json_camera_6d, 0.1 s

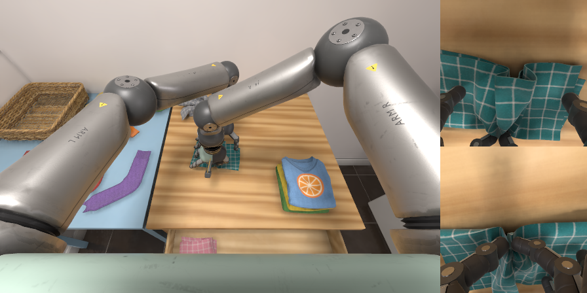R -23 64 711, 1 43 90, -100 -8 5, 1, tips 0 -14 143, 23 88 141, 0 5 144, -23 78 145. L 4 -1 756, -3 70 72, 100 7 -4, 105, tips 0 63 145, 23 -103 129, 0 -60 147, -23 -101 130. Base. Head 0 54. Camera 1445, 0 -58 -82
{"right": {"position": [-0.023, 0.064, 0.711], "rotation": [-0.093, 0.898, -0.430, -0.996, -0.078, 0.053], "gripper": 0.001, "thumb": [0.000, -0.014, 0.143], "index": [0.023, 0.088, 0.141], "middle": [0.000, 0.005, 0.144], "ring": [-0.023, 0.078, 0.145]}, "left": {"position": [0.004, -0.001, 0.756], "rotation": [0.077, -0.712, 0.698, 0.997, 0.073, -0.035], "gripper": 0.105, "thumb": [0.000, 0.063, 0.145], "index": [0.023, -0.103, 0.129], "middle": [0.000, -0.060, 0.147], "ring": [-0.023, -0.101, 0.130]}, "base": [0.000, 0.000, 0.000], "head": [0.001, 0.950]}

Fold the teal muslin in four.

{"right": {"position": [-0.023, 0.064, 0.710], "rotation": [-0.096, 0.897, -0.432, -0.995, -0.088, 0.039], "gripper": 0.000, "thumb": [0.000, -0.008, 0.141], "index": [0.023, 0.088, 0.140], "middle": [0.000, -0.001, 0.141], "ring": [-0.023, 0.078, 0.145]}, "left": {"position": [0.004, -0.001, 0.756], "rotation": [0.077, -0.712, 0.698, 0.997, 0.073, -0.036], "gripper": 0.102, "thumb": [0.000, 0.059, 0.145], "index": [0.023, -0.103, 0.129], "middle": [0.000, -0.058, 0.147], "ring": [-0.023, -0.102, 0.129]}, "base": [0.000, 0.000, 0.000], "head": [0.003, 0.950]}
